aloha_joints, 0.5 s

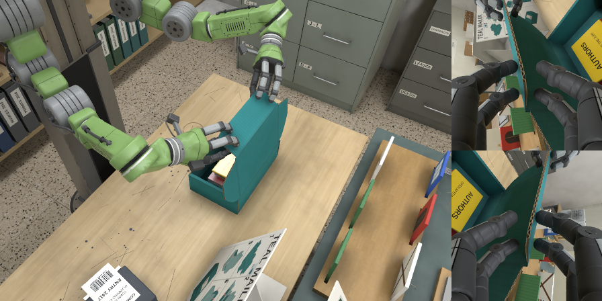R joints 15 -7 72 47 102 -113 -11, 599 -100 242, 35 84 -41, 45 23 86, 19, tips 19 -18 147, 18 17 146, -18 16 146, -18 -18 147. L joints 12 -7 72 47 101 -111 -12, 600 80 242, 33 -85 -41, -45 24 -86, 20, tips 18 18 147, 18 -18 146, -18 -17 145, -18 17 147. Torso joints 746. Base. Camera 900 -616 934, -32 55 -77, 85 52 1
[0.217, -0.119, 1.254, 0.813, 1.755, -1.939, -0.202, 0.16, 0.018, 0.018, 0.147, 0.018, -0.018, 0.146, -0.018, -0.017, 0.145, -0.018, 0.017, 0.147, 0.259, -0.119, 1.252, 0.818, 1.779, -1.971, -0.192, 0.15, 0.019, -0.018, 0.147, 0.018, 0.017, 0.146, -0.018, 0.016, 0.146, -0.018, -0.018, 0.147, 0.746, 0.000, 0.000, 0.000]

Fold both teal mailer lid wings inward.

[0.318, -0.071, 1.313, 0.734, 1.894, -2.114, -0.060, 0.23, 0.018, 0.022, 0.147, 0.018, -0.023, 0.147, -0.018, -0.023, 0.146, -0.018, 0.023, 0.147, 0.359, -0.062, 1.307, 0.730, 1.921, -2.147, -0.047, 0.24, 0.019, -0.023, 0.147, 0.018, 0.023, 0.147, -0.018, 0.023, 0.146, -0.018, -0.023, 0.147, 0.746, 0.000, 0.000, 0.000]
